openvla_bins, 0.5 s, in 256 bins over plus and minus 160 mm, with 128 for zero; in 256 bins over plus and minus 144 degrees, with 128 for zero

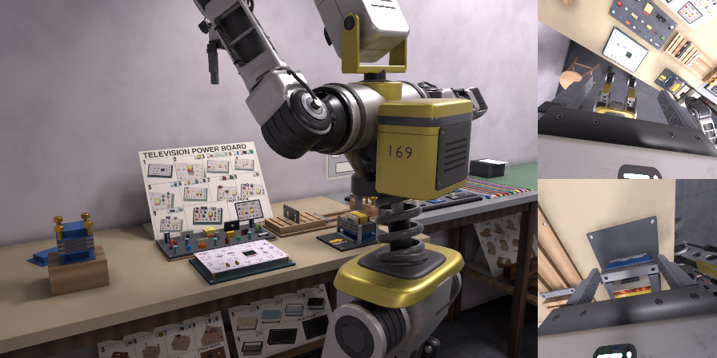R 315 113 1401, 2 98 22, 46 18 -87, 95. L -89 -253 1136, 2 98 22, 70 -17 70, 110. Base. Camera 489, -2 -98 -22

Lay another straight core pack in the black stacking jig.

128 128 128 128 128 128 255 128 128 128 128 128 128 255 128 128 128
